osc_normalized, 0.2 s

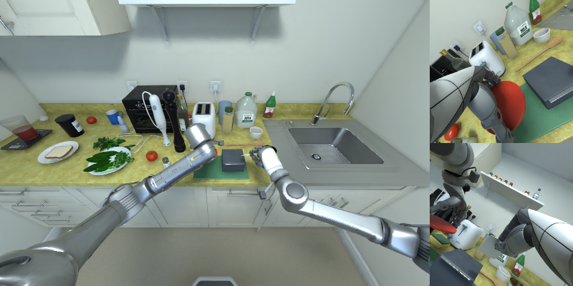R 587 -168 197, 78 25 -57, 54 17 82, 0, tips 18 45 134, 18 55 135, 7 48 68, -11 46 60. L 657 40 138, 4 -3 -100, -100 0 -4, 104, tips 8 17 128, 25 -118 132, 6 -119 132, -11 -117 130. Base. Head 0 41. Camera 140 -2 656, 75 0 -66, 0 -100 0

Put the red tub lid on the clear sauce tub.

[0.000, 0.000, 0.000, 0.000, 0.000, 0.000, 1.00, -0.006, -0.005, 0.000, 0.000, 0.000, 0.000, 0.000, 0.000, 0.000, 0.000, 0.000, 0.000, -0.074, 0.031, 0.202, -0.002, -0.041, -0.001, -1.00, 0.000, 0.000, 0.000, 0.000, 0.000, 0.000, 0.000, 0.000, 0.000, -0.003, 0.006, -0.002, 0.000, 0.000, 0.000, 0.000, 0.000]
